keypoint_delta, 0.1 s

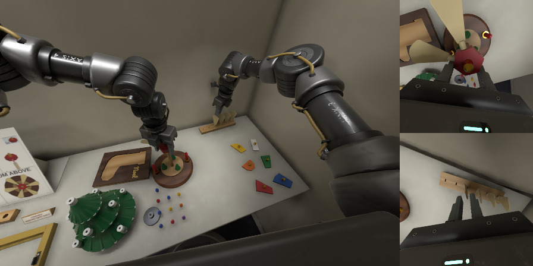R 103 479 597, -14 98 11, 62 0 78, 18. L -137 424 302, 0 100 0, 96 0 -28, 51. Base. Camera 608, 0 74 68, 100 0 0

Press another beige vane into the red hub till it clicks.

R496526502500499502501499501 L500500500491500503509500498 B500500500
